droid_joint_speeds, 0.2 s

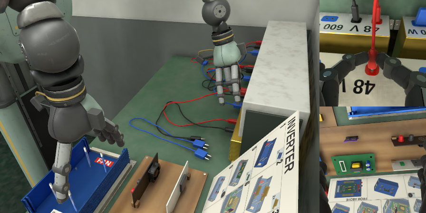R joints 124 50 -125 117 -74 15 62, 474 -282 215, 0 0 -100, 0 100 0, 126, tips 0 -75 145, 23 74 147, 0 74 147, -23 74 147. L joints 102 33 -114 90 -58 -4 55, 665 171 155, 34 -8 -94, 6 100 -6, 7, tips 0 12 143, 23 -78 145, 0 -12 145, -23 -77 145. Torso joints 776. Base. Camera 759 -521 567, -38 73 -57, 91 42 -7

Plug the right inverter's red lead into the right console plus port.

[-0.01, -0.01, 0.00, -0.02, 0.00, 0.00, -0.01, 0.00, 0.000, 0.000, 0.000, 0.000, 0.000, 0.000, 0.000, 0.000, 0.000, 0.000, 0.000, 0.000, -0.05, -0.11, 0.00, -0.27, 0.04, 0.09, -0.13, 1.00, 0.000, 0.000, 0.000, 0.000, 0.000, 0.000, 0.000, 0.000, 0.000, 0.000, 0.000, 0.000, 0.000, 0.000, 0.000, 0.00]
